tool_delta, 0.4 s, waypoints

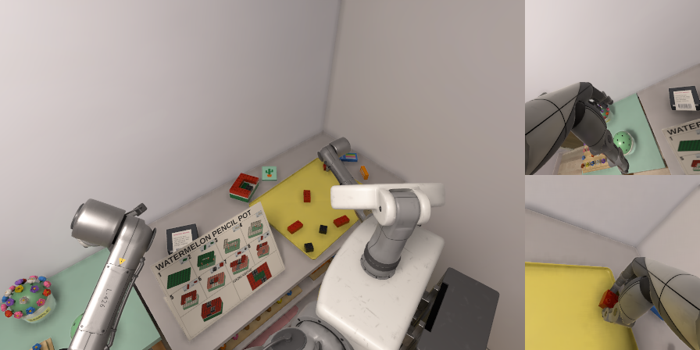R 319 1090 1243, 0 100 0, -5 0 100, 17, tips 15 27 134, 16 73 135, 7 47 80, -11 43 71. L -389 675 459, 0 100 0, 79 0 -62, 104, tips 9 10 133, 25 -112 135, 6 -113 135, -11 -113 131. Base. Camera 1913, -1 68 73, 100 1 0

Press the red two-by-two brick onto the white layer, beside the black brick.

R506498473500500500484t502521494i503479493m500500497r500500497 L500500500500500500500 B500500500
